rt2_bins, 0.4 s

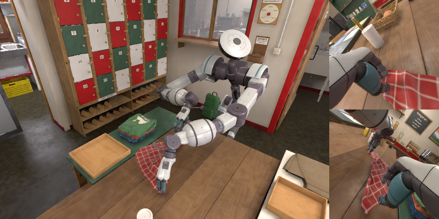R 684 -71 96, 26 1 -97, 96 7 26, 38, tips 21 29 153, 30 87 154, 6 87 155. L 1073 118 21, 2 2 -100, -87 -50 -2, 20, tips 21 -37 154, 30 -77 155, 6 -78 154. Base. Camera 1568 564 902, -64 -57 -51, -67 74 2

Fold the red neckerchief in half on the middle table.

0 128 128 128 128 128 128 174 128 128 128 128 128 128 128 128 128 128 128 128 128 128 128 247 128 123 128 128 134 128 128 133 128 128 128 128
